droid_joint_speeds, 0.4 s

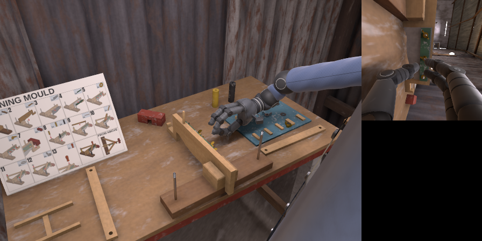R joints 45 61 -74 76 -32 66 30, 722 -360 908, 5 99 -12, 3 12 99, 10, tips 0 -17 177, 15 15 178, -15 16 178. Torso joints 833. Base. Camera 58 247 1593, 67 -45 -59, -58 -82 -3

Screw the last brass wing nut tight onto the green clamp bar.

[0.57, 0.28, -0.54, 0.25, -0.32, -0.48, -1.20, 0.94, 0.000, 0.000, 0.000, 0.000, 0.000, 0.000, 0.000, 0.000, 0.000, -0.002, 0.000, 0.000, 0.000]
